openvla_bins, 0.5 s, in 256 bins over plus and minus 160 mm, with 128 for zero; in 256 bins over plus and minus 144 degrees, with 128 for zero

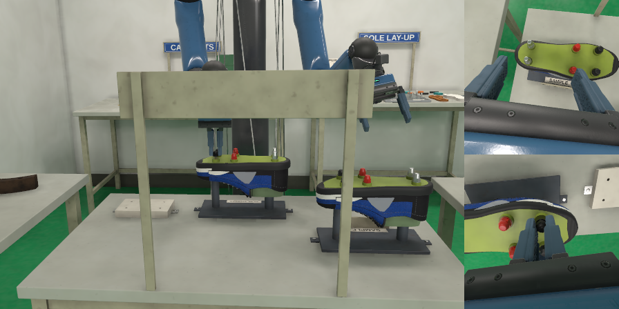R -48 -11 1312, 1 96 26, -100 1 -1, 14. L 394 -85 1142, 15 90 -41, -97 21 11, 94. Base. Camera 1304, -2 -97 -26

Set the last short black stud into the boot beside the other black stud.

128 132 129 128 151 134 24 128 128 128 128 128 128 255 128 128 128
